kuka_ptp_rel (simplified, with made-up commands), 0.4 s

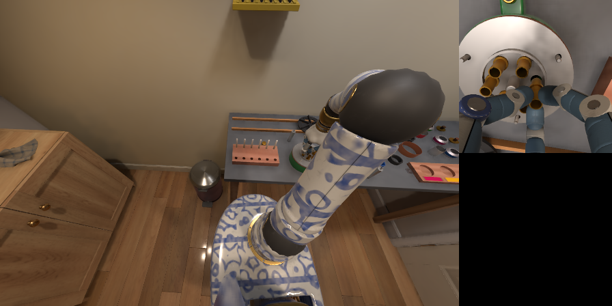R joints 33 15 -1 114 0 49 -100, 394 -226 104, 2 -2 -100, 41 91 -1, 7, tips 0 -11 147, 10 6 146, -11 6 147. Torso joints 537. Base. Camera 11 147 672, 56 -3 -83, -5 -100 0

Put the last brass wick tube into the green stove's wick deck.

PTP_REL {A1 -0.01, A2 0.91, A3 0.03, A4 0.68, A5 0.03, A6 -1.59, A7 0.02}
GRIP(0.0)
